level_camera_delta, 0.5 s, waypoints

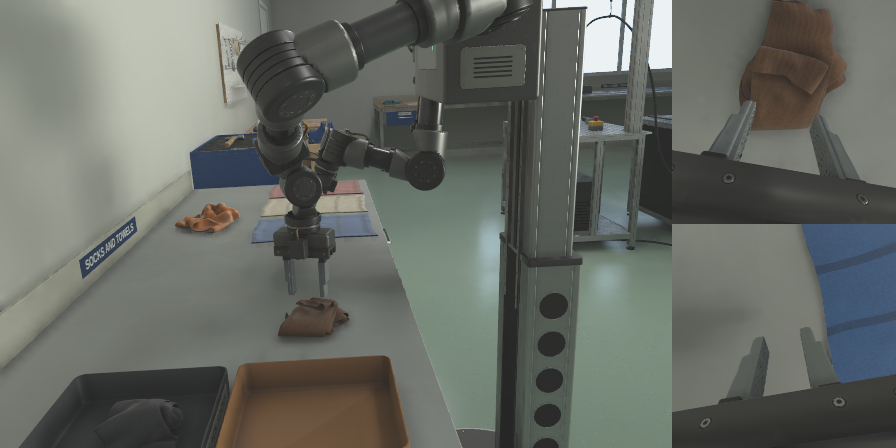R -99 396 1560, -42 91 -1, -4 0 100, 32. L -78 418 1023, 0 100 0, 96 0 -29, 55. Base. Camera 1321, -1 27 96, 100 5 0

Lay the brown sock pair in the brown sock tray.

R500500500 L503553501500499500497
